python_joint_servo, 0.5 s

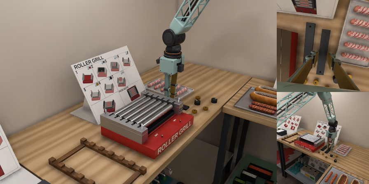R joints 9 53 95 0 32 -10, 852 -137 28, 0 0 -100, 2 -100 0, 37. Torso joints 178. Base. Camera 195 1043 688, 54 -73 -42, -80 -60 1
arm.servo_j([0.165, 0.925, 1.657, -0.003, 0.560, -0.179])
arm.gripper.move(0.037)
torso.move(0.178)
base.move(0.000, 0.000, 0.000)

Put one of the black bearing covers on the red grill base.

arm.servo_j([0.165, 0.836, 1.652, -0.002, 0.655, -0.180])
arm.gripper.move(0.027)
